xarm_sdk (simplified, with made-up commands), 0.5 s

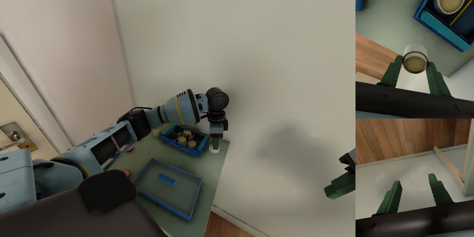R 496 -128 542, 14 4 -99, -24 97 0, 50. L 586 190 430, 7 -14 -99, 88 48 -1, 44. Base. Head 41 32. Camera 181 59 803, 64 56 -53, 66 -75 0
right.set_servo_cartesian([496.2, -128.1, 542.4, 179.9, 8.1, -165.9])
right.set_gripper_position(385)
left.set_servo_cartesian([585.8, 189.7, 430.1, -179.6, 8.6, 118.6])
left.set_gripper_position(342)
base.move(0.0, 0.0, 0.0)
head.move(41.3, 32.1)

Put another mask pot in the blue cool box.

right.set_servo_cartesian([496.1, -127.5, 542.4, 179.9, 8.1, -165.9])
left.set_servo_cartesian([624.7, 291.5, 435.1, -179.8, 8.6, 128.0])
left.set_gripper_position(268)
base.move(0.2, 0.0, 0.0)
